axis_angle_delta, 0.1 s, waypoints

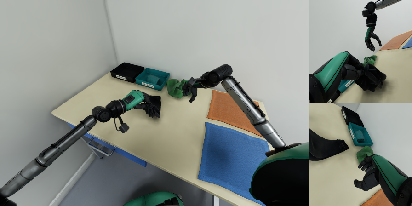R 507 -324 930, -1 0 -100, 100 8 -1, 41, tips 15 19 124, 21 75 126, 4 75 125, -13 75 122, -27 77 109. L 503 -100 933, 32 -58 -75, -33 68 -66, 0, tips 15 -41 125, 22 -55 127, 2 -51 126, -13 -47 122, -28 -49 109. Base. Head -15 40. Camera 122 -22 1331, 68 -20 -71, -26 -97 2

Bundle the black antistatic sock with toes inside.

right position: 0.1 0.1 0.0; rotation: -0.06 -0.07 -1.00 0.8; gripper: 4.0; thumb: 0.0 0.0 0.0; middle: 0.0 0.0 0.0; ring: 0.0 0.0 0.0; little: 0.0 0.0 -0.1
left position: -0.3 0.6 -0.2; rotation: -0.87 -0.49 -0.05 1.5; thumb: 0.5 -4.2 -2.6; index: -0.4 3.0 -1.5; middle: 0.3 1.2 -0.7; ring: 0.0 0.0 0.0; little: 0.0 -0.1 0.0
base: 0.0 0.0 0.0
